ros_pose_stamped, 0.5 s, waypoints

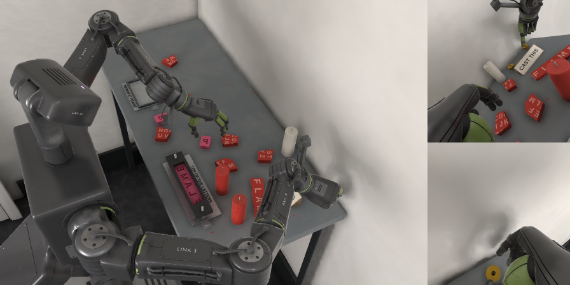R 675 -198 47, 39 31 -87, 64 -77 1, 27, tips 15 18 124, 15 76 125, 6 43 74, -10 40 66, -22 39 60. L 440 99 107, 15 -5 -99, -91 38 -15, 66, tips 15 -6 125, 24 -88 126, 7 -87 125, -10 -41 66, -21 -40 59. Base. Camera 78 -719 1116, 27 59 -76, 91 -42 0
right_pose: {position: {x: 0.6745, y: -0.1985, z: 0.0474}, orientation: {x: -0.909, y: -0.327, z: -0.244, w: 0.084}}
right_gripper: {position: 0.0267}
right_thumb: {thumb_x: 0.0151, thumb_y: 0.0178, thumb_z: 0.1242}
right_index: {index_x: 0.0154, index_y: 0.0756, index_z: 0.1252}
right_middle: {middle_x: 0.0061, middle_y: 0.0434, middle_z: 0.0741}
right_ring: {ring_x: -0.0100, ring_y: 0.0402, ring_z: 0.0658}
right_little: {little_x: -0.0216, little_y: 0.0395, little_z: 0.0596}
left_pose: {position: {x: 0.4400, y: 0.0992, z: 0.1068}, orientation: {x: -0.554, y: 0.829, z: -0.060, w: 0.048}}
left_gripper: {position: 0.0663}
left_thumb: {thumb_x: 0.0149, thumb_y: -0.0062, thumb_z: 0.1246}
left_index: {index_x: 0.0241, index_y: -0.0875, index_z: 0.1257}
left_middle: {middle_x: 0.0068, middle_y: -0.0874, middle_z: 0.1254}
left_ring: {ring_x: -0.0099, ring_y: -0.0405, ring_z: 0.0660}
left_little: {little_x: -0.0211, little_y: -0.0395, little_z: 0.0595}
base: {forward: 0.0000, left: 0.0000, turn_left: 0.000}

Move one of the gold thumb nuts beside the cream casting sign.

right_pose: {position: {x: 0.6750, y: -0.1965, z: 0.0181}, orientation: {x: -0.909, y: -0.327, z: -0.244, w: 0.085}}
right_gripper: {position: 0.0266}
right_thumb: {thumb_x: 0.0152, thumb_y: 0.0179, thumb_z: 0.1242}
right_index: {index_x: 0.0151, index_y: 0.0753, index_z: 0.1252}
right_middle: {middle_x: 0.0061, middle_y: 0.0435, middle_z: 0.0737}
right_ring: {ring_x: -0.0100, ring_y: 0.0405, ring_z: 0.0663}
right_little: {little_x: -0.0209, little_y: 0.0396, little_z: 0.0590}
left_pose: {position: {x: 0.4399, y: 0.0992, z: 0.1069}, orientation: {x: -0.554, y: 0.829, z: -0.060, w: 0.048}}
left_gripper: {position: 0.0659}
left_thumb: {thumb_x: 0.0146, thumb_y: -0.0057, thumb_z: 0.1247}
left_index: {index_x: 0.0241, index_y: -0.0877, index_z: 0.1256}
left_middle: {middle_x: 0.0068, middle_y: -0.0877, middle_z: 0.1253}
left_ring: {ring_x: -0.0099, ring_y: -0.0406, ring_z: 0.0653}
left_little: {little_x: -0.0208, little_y: -0.0395, little_z: 0.0595}
base: {forward: 0.0000, left: 0.0001, turn_left: 0.000}
